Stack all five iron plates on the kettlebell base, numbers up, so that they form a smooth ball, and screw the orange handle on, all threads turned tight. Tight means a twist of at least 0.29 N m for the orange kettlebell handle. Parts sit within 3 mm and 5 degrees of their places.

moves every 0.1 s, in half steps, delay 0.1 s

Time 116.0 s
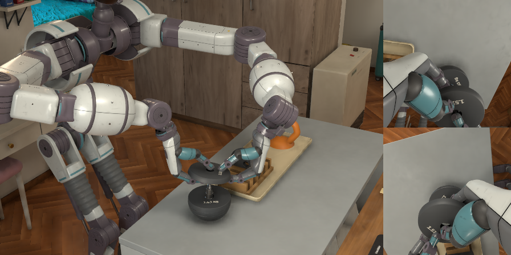C526 R506705593588544517457590492015t522547651i533581655m508584655e372621547 L520709594406531483470405494013t521457652i529425654m506423655e551644716

R469504497i499492498m500496499e478518501 L496500509504500482500
R473494496498500505500t500492502i500495498 L500486504503500480500
R470504498498500508500t499491502i501493498m500492498 L499496507503500480500
R470506500t499492502i501493499m500492498 L498498505504500482500
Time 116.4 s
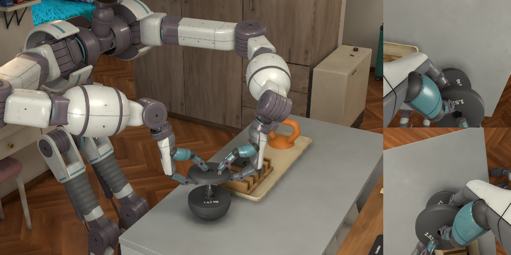C526 R500706592587547517454588492018t522544652i533582655m509584656e367624547 L520709595411542483459409493013t521457652i529425654m506423655e551639716

R478502501498500505500t500496501i500492499m500490497 L500494504503500485500
R485500501i499491499m500490497 L499494503503500489500
R489498501m500490496 L499496503502500492500
Ri499492498 Lt505473490
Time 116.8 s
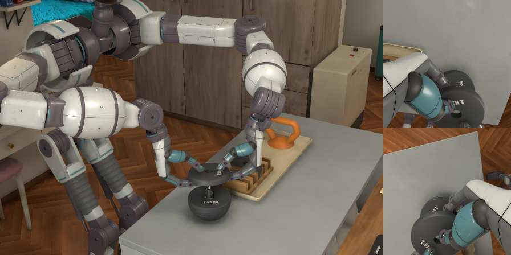C526 R497708592586549516452587491022t521538653i534579655m510581656e366625547 L520709595414548484453412491013t521457652i529425654m506422655e551636716

Rm499491496
Rm499491496
Ri498494498m499491496
R496494500m499491496 L503498501
R496500500i498494498 L503504501
R496506500m499490496 L503510501
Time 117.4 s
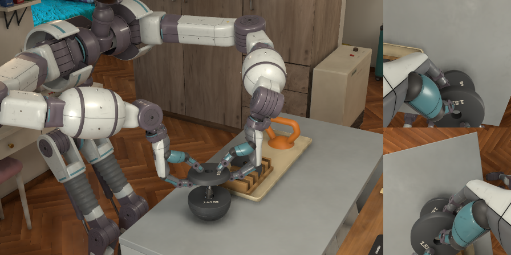C526 R497708592585549516452587491020t521538653i533577655m509579655e366625547 L520709595414549484452413491013t521457652i529425654m506422655e551636716

R497514499 L503520501
R497522499i499495498 L503526501
R496530502 L501534502e499506494
R495534503e511506499 L501538502
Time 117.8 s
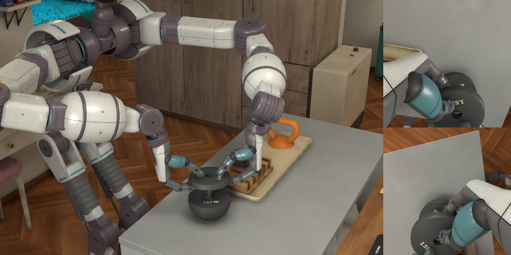C526 R497713591585549516451587491020t521538653i533577654m509579655e367626547 L520714595414548484452412491013t521457652i529425654m506422655e551639716

R495530503i500495498m499490495 L501534502
R496522502 L501526502
R496514502 L503518501
R494510501 L501514502
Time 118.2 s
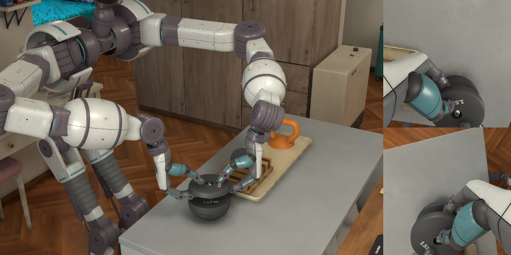C526 R497720592585549516451587491020t521538653i534577654m509578655e369629546 L520721595414548484452412491013t521457652i529425654m506423655e551642715

L500506500t506473490
R496500500i499496499m499492496 L500506500
hold
hold
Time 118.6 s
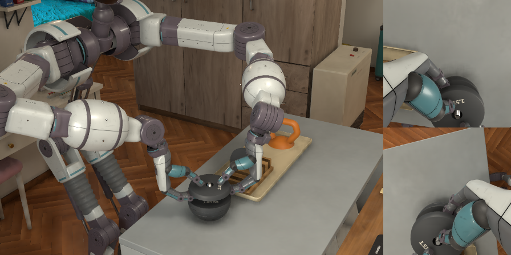C526 R497721592585550516451587491019t521538653i533578654m509576654e370629546 L520721595414549484452413491013t523458652i529424654m506425654e551643714

Rm499494496
R494498501499500503500t500499500i500496499m499496496 L501502502500500496500t501486496i500511497m500505498
R491498500499500507500m499496497 L503502501501500490500t499500500i500501500m500499500
R486498499498502513500m500497497 L506504503502500483500t500501500i500499500
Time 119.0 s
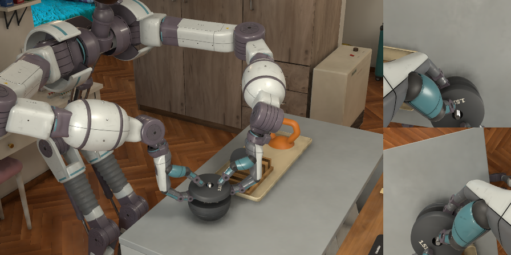C526 R497721592585551516450586490019t521537653i533578654m508575653e370629546 L520722595414549485452413491014t524458653i529423655m506425654e551643714

R482498496497502515500i500497499m500498498 L511502503504500477500m500498500
R480498497496500518500m500498499e512500500 L514502504504500473500t499500499i500501499m500499499
R482498496497500520500m500498499e513502500 L514498501504500470500m500499499
R483500498497500520500m500498499e518500499 L515498503504500473500t500499499i500501499m500499499
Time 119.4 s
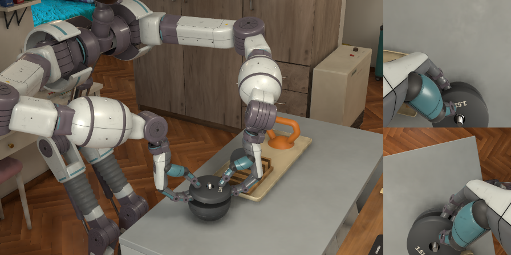C526 R493722591578561514440579489021t521537653i534578654m508578653e373628546 L523723596424564486437423489022t523463653i530420655m506421655e550635712

R483500498497500520500i499497500m501497499 L513498502505500479500
R488496500496500518500 L511488503503500485500
R490494499497500515500i500501501m500497500 L507474501t500500501
R490484499499500510500i500503500m500502501 L505450502t499501501e499464503
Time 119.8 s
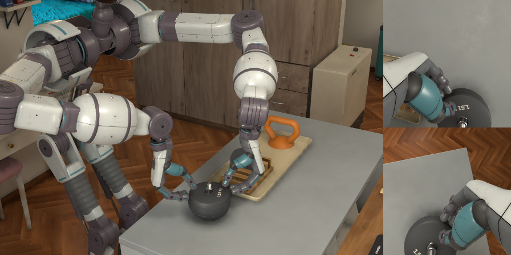C526 R490722590570571513431571487018t521537653i533576654m509576653e376626546 L526721596432572487429431487020t523461652i530421654m506421654e549629711

R492462498 L503422501t499502501e499454507
R496434500i500502500m500502501 L499402503500500500500t499502500e500446516
R498414501 L499402507499498503500t499501500e502452524
R506408506499498503500 L503416519498496505500e506462531
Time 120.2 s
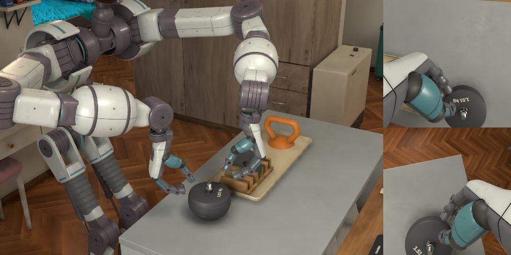C526 R489712590569572513430570487021t521537653i533578654m509578654e374624546 L526707597432572487429431487022t522463653i530421654m506421654e549622713

R516422512497494506500 L512436534496492509500e514474554
R531444524493490508500 L521460555492486514500
R546464539490484515500 L530482575489482517500
R558480553487478518500e621454514 L534502591486478521500m500499500
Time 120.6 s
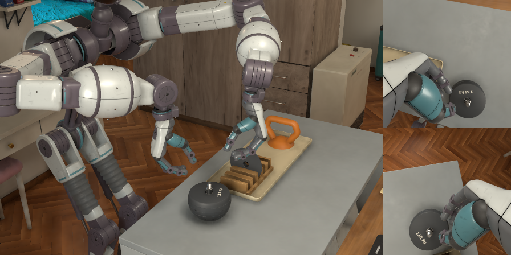C526 R492698593565575514427566482021t521537653i533579654m509578654e377617547 L528695604429567479435426485022t522463653i530421654m506421654e552616723

R568490563486474521500e643448524 L534512600486476524500
R570500566485474522500e653454535 L533516603484474525500
R570504566484474525500e656462545 L531522604484474525500
R572502565483472523500e650468553 L533518603484472525500
